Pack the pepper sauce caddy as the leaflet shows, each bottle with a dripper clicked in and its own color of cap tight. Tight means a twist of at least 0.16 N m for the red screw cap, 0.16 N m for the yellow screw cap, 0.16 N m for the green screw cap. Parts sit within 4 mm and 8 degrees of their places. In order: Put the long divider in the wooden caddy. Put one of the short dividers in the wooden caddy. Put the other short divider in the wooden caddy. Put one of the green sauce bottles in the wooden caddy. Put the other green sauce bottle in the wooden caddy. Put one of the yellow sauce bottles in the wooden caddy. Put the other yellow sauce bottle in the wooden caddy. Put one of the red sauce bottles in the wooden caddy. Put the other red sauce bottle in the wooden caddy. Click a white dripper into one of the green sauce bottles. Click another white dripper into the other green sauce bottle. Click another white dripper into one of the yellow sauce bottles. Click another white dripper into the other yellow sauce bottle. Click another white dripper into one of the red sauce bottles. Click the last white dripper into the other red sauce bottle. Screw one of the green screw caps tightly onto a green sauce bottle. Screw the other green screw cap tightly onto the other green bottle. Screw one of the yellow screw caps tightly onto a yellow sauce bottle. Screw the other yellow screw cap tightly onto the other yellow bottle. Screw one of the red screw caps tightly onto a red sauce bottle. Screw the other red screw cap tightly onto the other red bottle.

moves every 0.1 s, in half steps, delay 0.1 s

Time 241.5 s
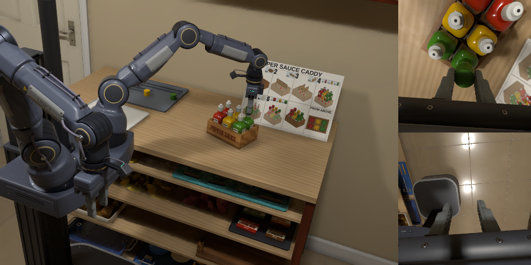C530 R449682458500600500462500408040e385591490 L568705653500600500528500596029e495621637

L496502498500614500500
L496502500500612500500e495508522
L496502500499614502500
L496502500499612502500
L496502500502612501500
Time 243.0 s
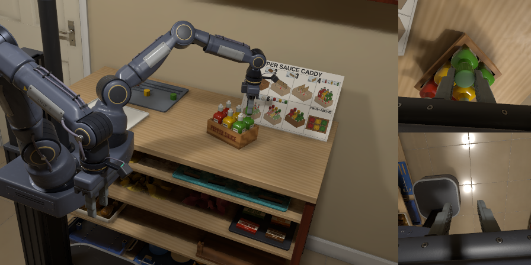C530 R449682458500600500462500408040e385591490 L568705653500600500486500401029e492626650

L497500501502612501500
L497500501500616500500
L497500501500616500500
L497500501500612500500
L497502501500612500500e501516516
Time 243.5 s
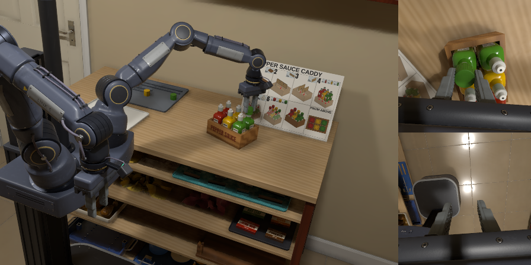C530 R449682459500600500462500408040e385591490 L568705654500600500409500458029e491629653

L497502501502614501500
L497500501500614500500
L497502501500612500500
L497502501500612500500
L498502499502612501500e502520514
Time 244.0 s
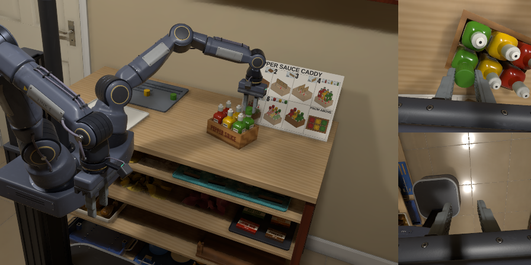C530 R449682458500600500462500408040e385591490 L568705654500600500416501554029e490632657

L498502499502612501500
L497500501500604500500
L497500501500568500500
hold
hold
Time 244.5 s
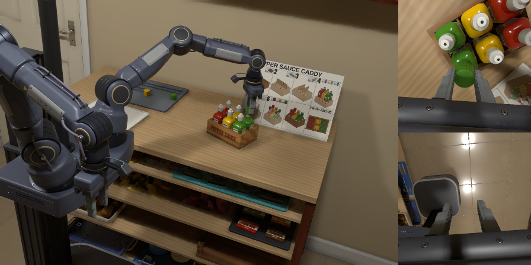C530 R449682459500600500462500408040e385591490 L568705653500600500480500598029e490635659

L497500501500500500500
hold
hold
L497500501502500501510
hold
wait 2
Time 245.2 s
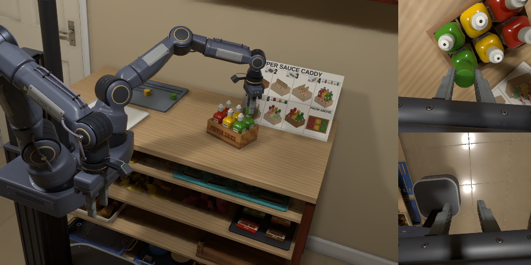C530 R449682458500600500462500408040e385591490 L568705653500600500481500598030e490635659

hold
hold
L496498498500492500500
L496498498500454500500
L498498499500414500500
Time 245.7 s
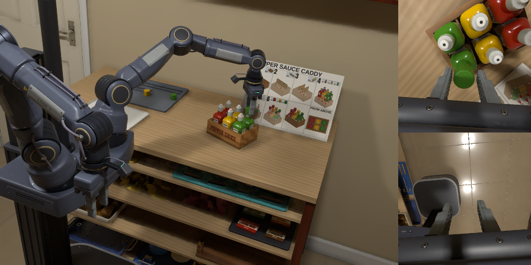C530 R449682459500600500462500408040e385591490 L568706654500600500475500597039e490635659

L497496501501392498500
L497496501501388498500e499490493
L496496500499386497500
L498498499498386499500
L498498499500388500500
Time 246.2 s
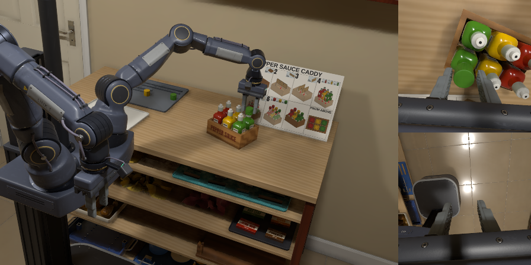C530 R449682459500600500462500408040e385591490 L568706654500600500407500536039e490632657

L498498499500386500500
L496496500500386500500
L496496500500388500500e501492489
L496498498500388500500
L496498498500386500500
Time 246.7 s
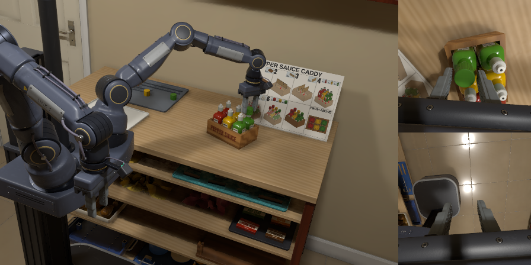C530 R449682459500600500462500408040e385591490 L568706654500600500420500440039e491629654

L498498499500386500500
L498498499500388500500
L498498499500388500500
L496498498501388498500e501492489
L496498498501384498500
